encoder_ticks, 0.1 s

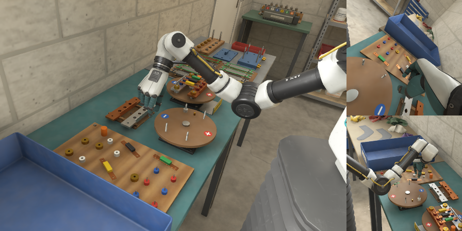R joints 34 25 91 62 -107 -55, 509 -282 114, 0 0 -100, 30 95 0, 14, tips 15 26 125, 15 68 126, 6 43 74, -10 40 66, -22 39 59. Torso joints 396. Base. Camera 401 437 598, 5 -83 -56, -98 -14 12
2439,2335,3081,2756,825,1417,14,15,26,125,15,68,126,6,43,74,-10,40,66,-22,39,59,396,0,0,2048

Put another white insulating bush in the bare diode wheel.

2502,2230,2986,2648,816,1358,15,16,26,125,15,67,126,6,44,74,-10,40,65,-21,39,58,396,0,0,2048
